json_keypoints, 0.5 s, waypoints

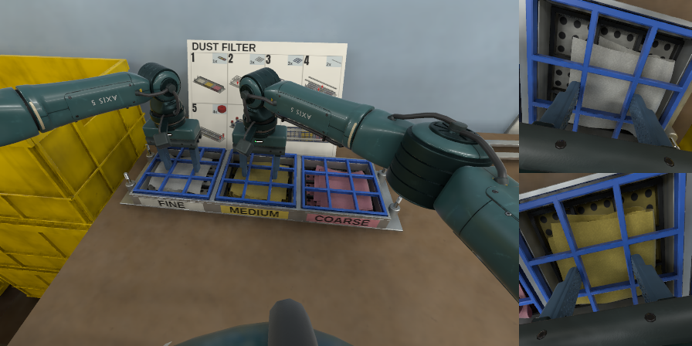R 554 51 54, 0 0 -100, 2 100 0, 62. L 558 243 55, -1 0 -100, 2 100 0, 62. Base. Head 6 43. Camera 112 8 465, 73 7 -68, 10 -100 0
{"right": {"points": [553.7, 50.7, 174.1, 553.1, 10.2, 53.9, 554.5, 92.0, 54.2]}, "left": {"points": [558.7, 243.1, 174.7, 558.7, 283.4, 54.5, 556.9, 201.6, 54.9]}, "base": [0.0, 0.0, 0.000], "head": [0.099, 0.751]}

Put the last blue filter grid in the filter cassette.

{"right": {"points": [553.5, 50.8, 171.8, 553.0, 16.2, 51.7, 554.3, 86.2, 51.9]}, "left": {"points": [558.6, 242.8, 171.8, 558.4, 277.1, 51.7, 557.0, 207.4, 52.0]}, "base": [0.0, -0.1, 0.000]}
